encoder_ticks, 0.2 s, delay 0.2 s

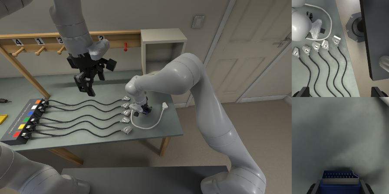R joints 46 49 5 82 14 47 100, 522 2 34, 19 -15 -97, 48 88 -5, 52. L joints 33 3 7 76 0 101 74, 359 182 435, 0 0 -100, -98 17 0, 85. Camera 22 -1 744, 66 -1 -75, -2 -100 0
2570,2606,2105,2985,2205,2588,3186,52,2419,2083,2129,2914,2043,3194,2895,85

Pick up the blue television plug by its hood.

2506,2518,2066,3089,2119,2501,3143,42,2419,2083,2129,2914,2043,3194,2895,85
